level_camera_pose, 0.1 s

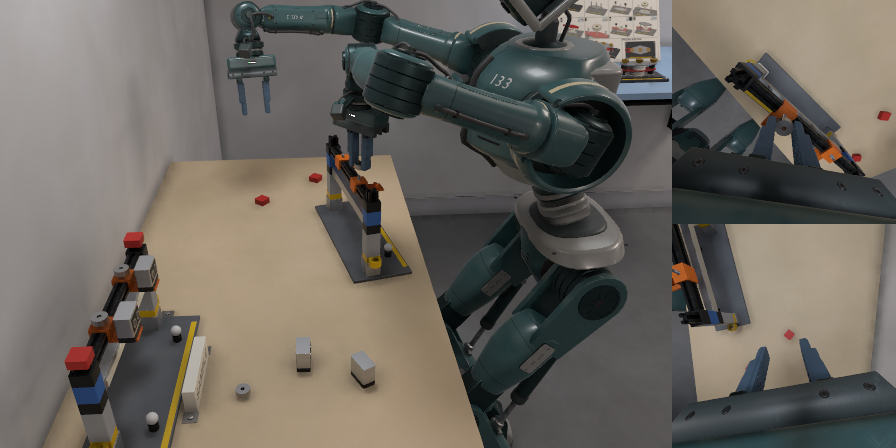R -195 477 1352, 7 97 -25, -96 0 -26, 43. L 44 509 1116, 0 100 0, -71 0 70, 23. Base. Camera 734, -1 51 86, 100 1 0
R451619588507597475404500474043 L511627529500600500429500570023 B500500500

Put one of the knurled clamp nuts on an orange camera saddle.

L511628529500600500429500570000
